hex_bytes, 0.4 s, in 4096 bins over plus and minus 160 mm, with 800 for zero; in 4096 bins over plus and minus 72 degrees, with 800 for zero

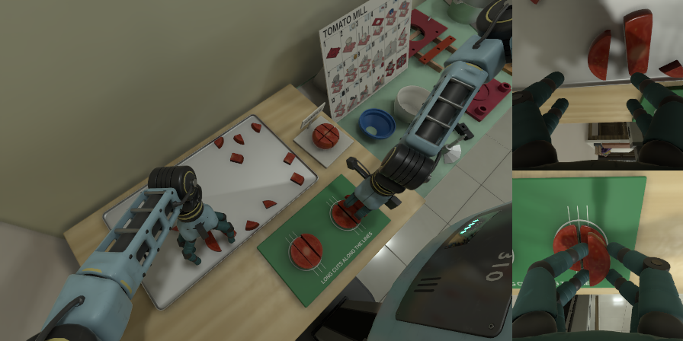R 281 640 209, 0 100 0, 77 0 64, 18, tips 19 -16 131, 19 18 132, -19 17 131, -19 -17 131. L -97 648 105, 22 91 -34, 84 0 54, 75, tips 18 45 131, 19 -46 131, -19 -46 131, -19 46 131. Base. Camera 1554, 2 90 43, 100 -2 0

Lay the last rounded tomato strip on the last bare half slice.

8007FE83F8007FF7F9F7B8008008008008008008008008008008008008057FF8187FC7FF809A9A80074D8018008A58018008A480180075C801800800800
